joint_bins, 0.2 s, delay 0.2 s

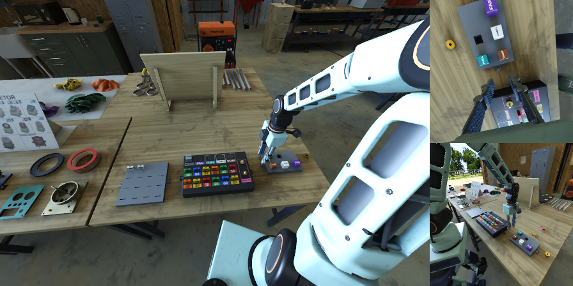R joints 14 22 26 120 -14 41 -93, 431 61 100, 0 1 -100, -92 -40 0, 41. Torso joints 375. Base. Camera -7 159 657, 61 20 -77, 31 -95 0

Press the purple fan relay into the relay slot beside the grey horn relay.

145 135 124 118 127 131 106 75 128 128 128 128
